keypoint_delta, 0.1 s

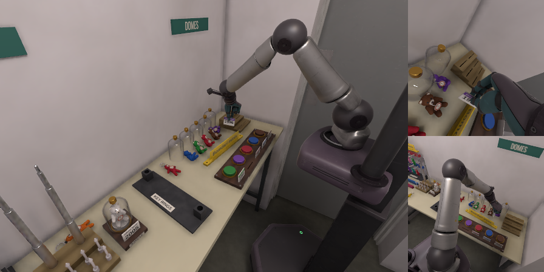R 141 510 988, -1 100 -2, 44 2 90, 0, tips 15 42 123, 24 53 125, 7 53 125, -10 43 56, -22 41 51. Base. Camera 1499, 0 54 84, 100 0 0

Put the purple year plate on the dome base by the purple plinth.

R504501469506499497497499500t508545468i493475486m497474482r500500500l501499501
